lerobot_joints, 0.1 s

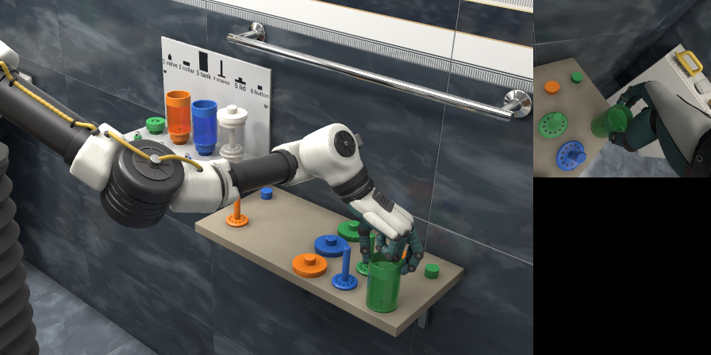R joints 6 59 68 24 -68 72, 352 -745 88, 0 0 -100, 13 -99 0, 47, tips 15 16 125, 25 77 125, 6 79 125, -10 40 61, -21 40 55. Torso joints 357. Base. Camera -631 -1007 760, 79 40 -46, 45 -89 2
{"j1.pos": 6.4, "j2.pos": 59.3, "j3.pos": 67.6, "j4.pos": 24.1, "j5.pos": -68.5, "j6.pos": 72.3, "grip.pos": 49, "thumb_x.pos": 14.9, "thumb_y.pos": 16.4, "thumb_z.pos": 124.5, "index_x.pos": 25.0, "index_y.pos": 77.2, "index_z.pos": 125.4, "middle_x.pos": 6.2, "middle_y.pos": 79.0, "middle_z.pos": 125.3, "ring_x.pos": -9.8, "ring_y.pos": 40.2, "ring_z.pos": 61.2, "little_x.pos": -20.7, "little_y.pos": 39.6, "little_z.pos": 55.1, "t1.pos": 356.9, "forward.pos": 0.0, "left.pos": 0.0, "turn_left.pos": 0.0}

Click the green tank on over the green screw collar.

{"j1.pos": 6.6, "j2.pos": 59.1, "j3.pos": 67.3, "j4.pos": 23.9, "j5.pos": -68.4, "j6.pos": 72.1, "grip.pos": 33, "thumb_x.pos": 20.9, "thumb_y.pos": 70.4, "thumb_z.pos": 99.5, "index_x.pos": 21.1, "index_y.pos": 48.2, "index_z.pos": 116.4, "middle_x.pos": 5.2, "middle_y.pos": 50.0, "middle_z.pos": 114.3, "ring_x.pos": -9.9, "ring_y.pos": 40.2, "ring_z.pos": 58.2, "little_x.pos": -20.7, "little_y.pos": 39.5, "little_z.pos": 53.1, "t1.pos": 356.9, "forward.pos": 0.0, "left.pos": 0.2, "turn_left.pos": 0.0}
